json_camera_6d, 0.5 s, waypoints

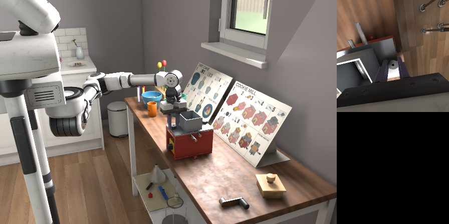R 23 64 1316, 1 92 39, -94 14 -32, 25. Base. Camera 716, -1 -92 -39
{"arm": {"position": [0.023, 0.064, 1.316], "rotation": [0.346, 0.363, -0.865, -0.938, 0.143, -0.316], "gripper": 0.025}, "base": [0.000, 0.000, 0.000]}

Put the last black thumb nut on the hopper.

{"arm": {"position": [0.023, 0.066, 1.318], "rotation": [-0.649, 0.295, -0.701, -0.760, -0.255, 0.597], "gripper": 0.000}, "base": [0.000, 0.000, 0.000]}
